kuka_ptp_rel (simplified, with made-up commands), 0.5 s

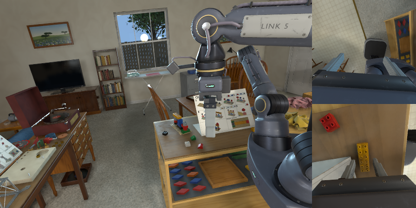R joints 65 30 -43 117 52 29 17, 6 -536 58, -1 0 -100, -33 94 0, 48. L joints -1 -2 9 88 -19 98 8, 352 271 463, 0 0 -100, 0 -100 0, 110. Torso joints 577. Base. Camera 358 686 661, 29 -90 -33, -96 -27 -11

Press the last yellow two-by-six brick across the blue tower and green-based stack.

R: PTP_REL {A1 4.45, A2 3.12, A3 5.40, A4 -0.56, A5 5.53, A6 -3.03, A7 -5.46}
